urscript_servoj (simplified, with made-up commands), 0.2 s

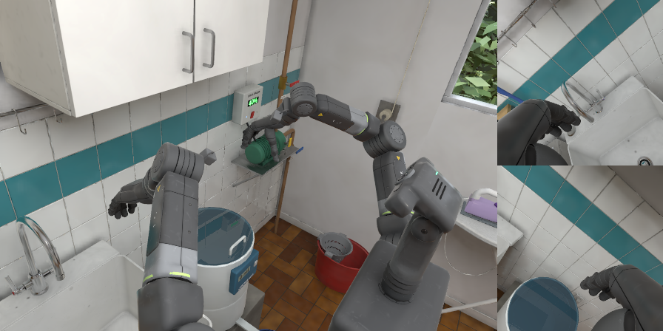R joints 139 44 -103 89 -81 86 -136, 479 -223 1387, 0 0 -100, 100 0 0, 96, tips 15 -12 123, 21 106 124, 4 106 125, -13 107 122, -28 104 102. L joints 143 42 -109 90 100 -82 44, 479 219 1391, 3 3 -100, -100 2 -3, 96, tips 15 10 124, 21 -103 125, 4 -104 125, -12 -104 122, -28 -102 103. Torso joints 394. Camera 7 584 1905, 45 -72 -52, -81 -58 10
right: servoj([2.4261, 0.7611, -1.7986, 1.5588, -1.4177, 1.4925, -2.3664])
right: rq_move(0)
right: set_thumb([0.015, -0.012, 0.123])
right: set_index([0.021, 0.106, 0.124])
right: set_middle([0.004, 0.106, 0.125])
right: set_ring([-0.013, 0.107, 0.122])
right: set_little([-0.028, 0.104, 0.102])
left: servoj([2.5042, 0.7381, -1.8988, 1.5781, 1.7523, -1.4292, 0.7640])
left: rq_move(0)
left: set_thumb([0.015, 0.010, 0.124])
left: set_index([0.021, -0.103, 0.125])
left: set_middle([0.004, -0.104, 0.125])
left: set_ring([-0.012, -0.104, 0.122])
left: set_little([-0.028, -0.102, 0.103])
set_torso([0.394])

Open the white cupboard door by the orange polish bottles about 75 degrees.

right: servoj([2.4266, 0.7608, -1.7984, 1.5576, -1.4173, 1.4930, -2.3672])
left: servoj([2.5083, 0.6903, -1.8946, 1.5891, 1.6665, -1.3843, 0.7302])
left: rq_move(61)
left: set_thumb([0.015, -0.005, 0.125])
left: set_index([0.021, -0.089, 0.126])
left: set_middle([0.004, -0.092, 0.125])
left: set_ring([-0.012, -0.092, 0.122])
left: set_little([-0.028, -0.096, 0.106])
